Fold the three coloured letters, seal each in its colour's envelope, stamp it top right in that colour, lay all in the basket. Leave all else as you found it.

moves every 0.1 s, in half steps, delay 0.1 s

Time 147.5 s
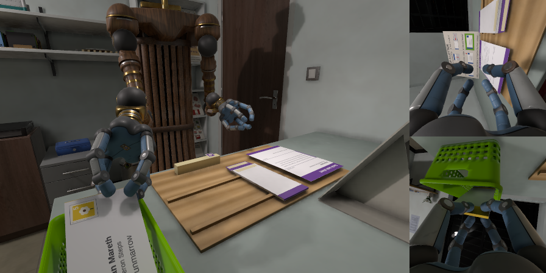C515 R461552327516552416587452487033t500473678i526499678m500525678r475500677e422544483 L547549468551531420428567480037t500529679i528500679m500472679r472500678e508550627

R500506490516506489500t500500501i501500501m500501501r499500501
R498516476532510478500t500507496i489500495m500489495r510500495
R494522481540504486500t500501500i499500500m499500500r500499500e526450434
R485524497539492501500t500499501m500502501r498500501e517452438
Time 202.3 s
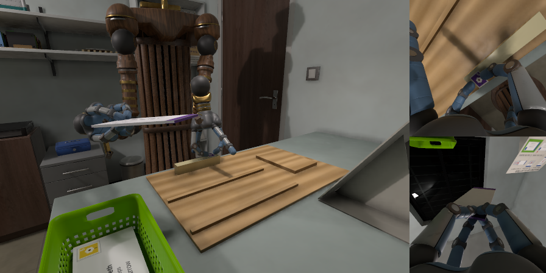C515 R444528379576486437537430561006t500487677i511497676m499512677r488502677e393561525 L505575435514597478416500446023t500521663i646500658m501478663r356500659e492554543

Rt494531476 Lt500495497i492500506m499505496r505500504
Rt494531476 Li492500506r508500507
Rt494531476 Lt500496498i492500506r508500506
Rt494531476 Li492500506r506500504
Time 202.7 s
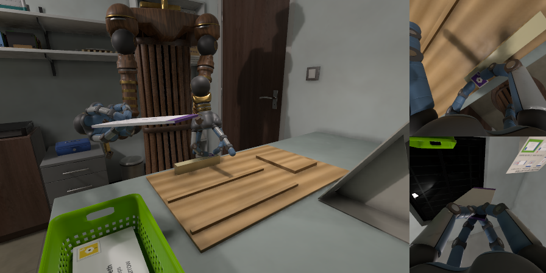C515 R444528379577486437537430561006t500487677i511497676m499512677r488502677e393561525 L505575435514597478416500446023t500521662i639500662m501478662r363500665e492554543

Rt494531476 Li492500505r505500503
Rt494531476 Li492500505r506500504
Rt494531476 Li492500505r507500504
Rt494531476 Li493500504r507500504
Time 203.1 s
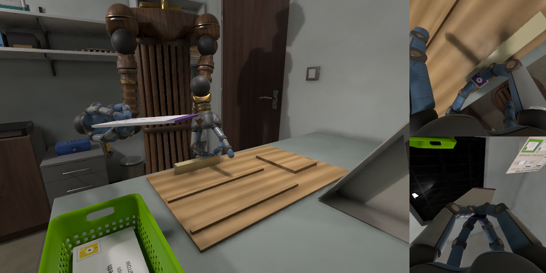C515 R444528379576486437537430561006t500487677i511497676m499512677r488502677e393561525 L505575435514597478416500446023t500521662i630500669m501478662r370500670e492554543

Rt494531476 Li493500504
Rt494531476 Li493500504r505500502
Rt494531476
Rt494531475 Li494500503r504500502
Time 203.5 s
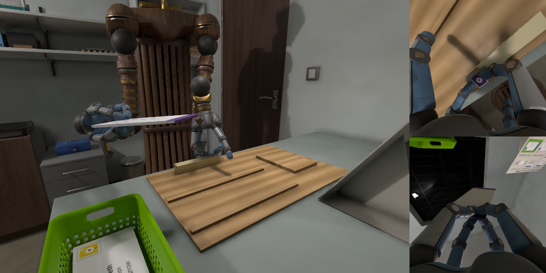C515 R444528379576486437537430561006t500487677i511497676m499512677r488502677e393561525 L505575435514597478416500446023t500521662i622500674m501478662r378500674e492554543

Rt494531475 Lr505500502
Rt494531475 L503498504
Rt494531475r539479465 L503490504
Rt494531475 L502480502m500505497
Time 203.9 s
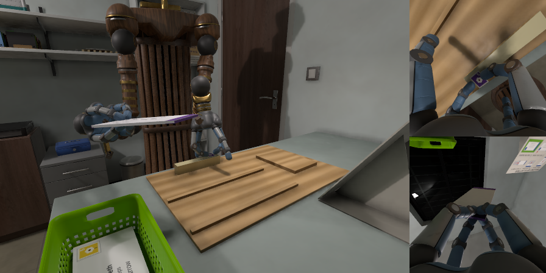C515 R444528379576486437537430561006t500487677i511497676m499512677r488502677e393561525 L505575435514597478416500446023t500521662i616500676m500478662r384500677e492554543

Rt494531475 L500472502t500498499i504500498m501503499r495500498e487492486
Rt494531475 L504454497496500499500i509500496r491500496
Rt494531475m509459463 L510426488491502496500i511500495r489500494
R507500503t494531475 L516410479488506492500i509500495m500503498r491500495
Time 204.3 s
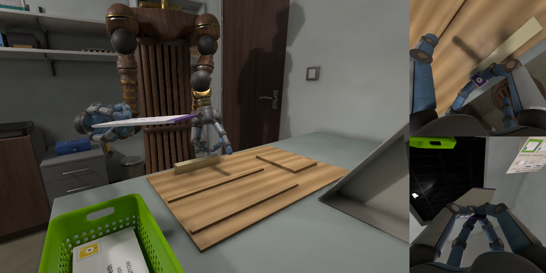C515 R445528379577486437537430561006t500487677i511497676m499512677r488502677e393560525 L505568434514596477416499446023t500521663i620500675m501478663r380500675e490553541

R515504503500500502500t494531475 L513408473488508492500i506500496r493500496
R525510503500498502500t494531475 L509414462490510492500
R531512504500498502500t494531475 L502424447493514493500t500497498i501500500m500504497r499500500
R535514504502498502500t494531475 L495436432495520495500i497500502r503500502
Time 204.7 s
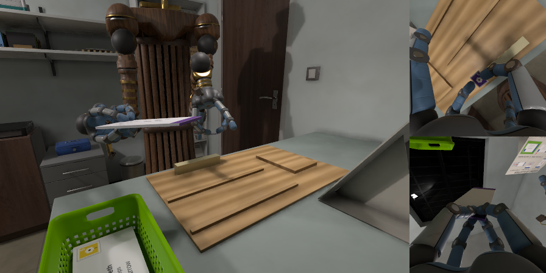C515 R447529379577487438537430561006t500487677i511497676m499512677r488502677e393560525 L508549427517593468413500451023t500521663i629500670m501478663r371500670e488548531

R538514505503498504500t494531475 L488450423498526498500i494500504m500505497r505500503
R538514505503496504500t493531475 L482458418500528500500t500496498i493500504
R538514505t493531475 L484462415500528500500i493500504r505500503
R536514505502498502500t493531475 L482462414502530500500i494500503m499506497r506500503
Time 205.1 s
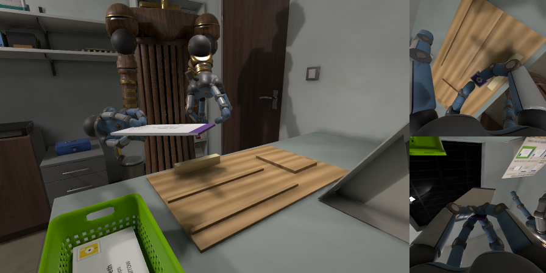C515 R455533379579489439537429560006t500487677i511497676m499512677r488502677e394560525 L505537410513593464405501468023t500521663i625500673m501478662r374500672e485538515

R536514505503498504500t493531475 L482462414502530502500i495500502
R538514505501496504500t493531475i469523473 L481466418503528504500t500496497i496500502m500506496r504500502
R538514505500496502500t493531476i469523474 L475476421503528504500i497500501r504500502
R536514505502498502500t493531476 L468488429504526501500
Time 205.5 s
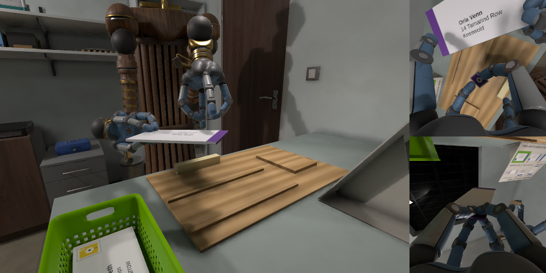C515 R464537380580492441537429560006t500487677i511497676m499512677r488502677e394560524 L501529390505594466401501490023t500521663i618500676m500478663r380500675e485524498

R536514505503498504500t493531476 L462500440504522501500
R536514505503496504500t493531475 L460510451502520502500i499500500r502500501
R538514505t493531475 L460516461502518502500
R534512506502498502500t493531475r539479466 L459522467504514501500
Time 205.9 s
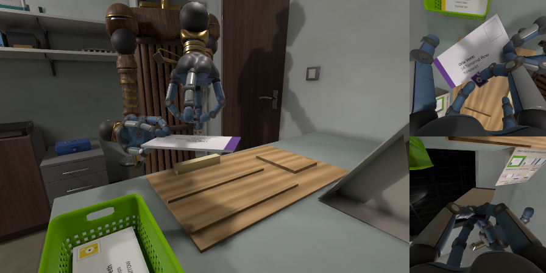C515 R472541380582494443537429560006t500487677i511497676m499512677r488502677e395560522 L492529376498596470400501508023t500521663i616500677m501478663r383500677e485511488

R527510505t493531475 L460524469502514502500
R517506503500498502500t493531475 L458524471500514502500
R509500504t493531475 L458526473500514500500
R503498504t493531475 L463524474500512500500
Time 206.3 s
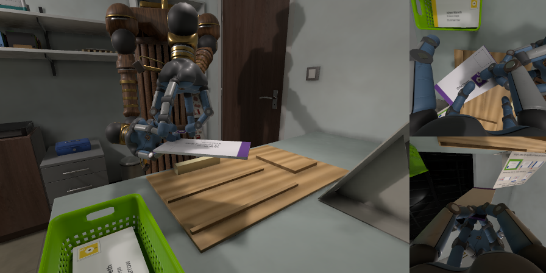C515 R477543380582496444537429559006t500487677i511497676m499512677r488502677e396560521 L483534368495597474402500519023t500521663i615500677m501478663r384500677e484504484

Rt493531475 L470520481498510500500
Rt493531475 L480512490
Rt493531475 L490506500498502502500
Rt493531475 Lt500497498i501500500m500505497
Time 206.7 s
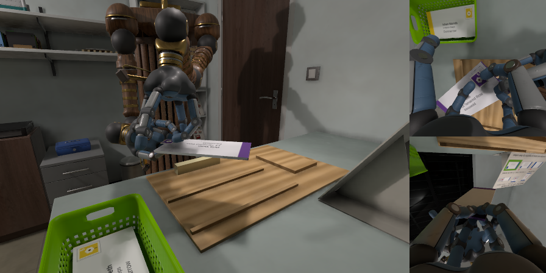C515 R478543380583496444537429559006t500487677i511497676m499512677r488502677e396560521 L477538363494597475404501526023t500521663i615500677m501478663r384500677e483499482

Rt493531475 Lt500498498i505500498m500503498r496500498
Rt493531475 Li509500496r491500495
Rt493531475 L500506502502500500500i511500495r489500494
Rt493531475 L498516502506500499500t500498499i509500495r491500495
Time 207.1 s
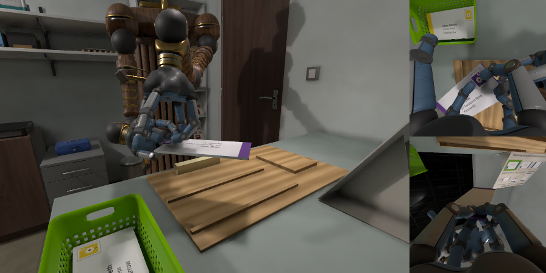C515 R478543381583496444537429559006t500487677i511497676m499512677r488502677e396560521 L476539363493596475404500527023t500521663i620500675m501478663r380500675e483499482

Rt493531475 L499518504506500499500i506500496r494500496
Rt493531475m510459463 L501512504
Rt493531475 L501506506i503500498r497500498
Rt493531475 L501504506
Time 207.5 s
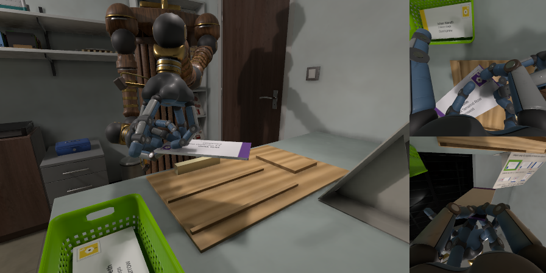C515 R478544380583496444537429559006t500487677i511497676m499512677r488502677e396560521 L476542363494597478404500527023t500521663i629500670m501478663r371500670e484497481

Rt493531475
Rt493531475
Rt493531475 Li499500501m500504498r501500501
Rt493531475 Lt500497498i497500502m500505497r503500502
Rt493531475 Li495500503r506500503
Rt493531475 L501500504t500498499i498500501m500503498r502500501
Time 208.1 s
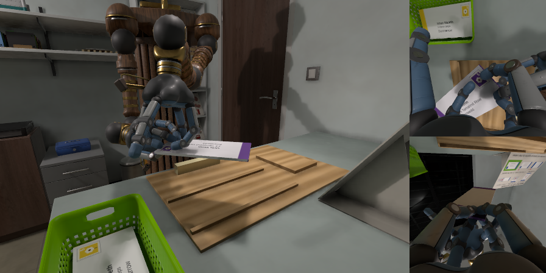C515 R478544381583497444537428559006t500487677i511497676m499512677r488502677e396560521 L476543363494597478404500527023t500521663i630500670m501478663r370500669e484498481

Rt493531475 Lt500500501i502500498m500501500r497500498
Rt493531475 Lt500501500m500499500
Rt493531475 Lt500502500m500498500
Rt493531475 Lt500503500m500497500
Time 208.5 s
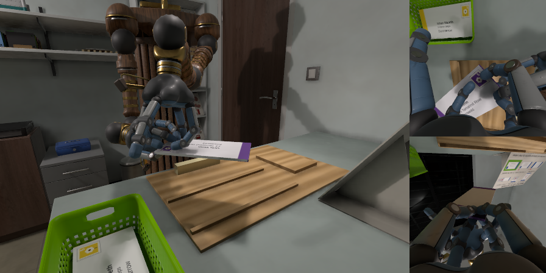C515 R478544381583497444537428559006t500487677i511497676m499512677r488502677e396560521 L476543363494597478404500527024t500521662i629500669m501478663r370500669e484498481

Rt493531475 Lt500504501i501500500m500496501
Rt493531475 Lt500504501m500496501
Rt493531475 Lt500504501m500496501
Rt493531475 L501496504498500500500
Rt493531475 L503488504494500501500t500503501m500497501
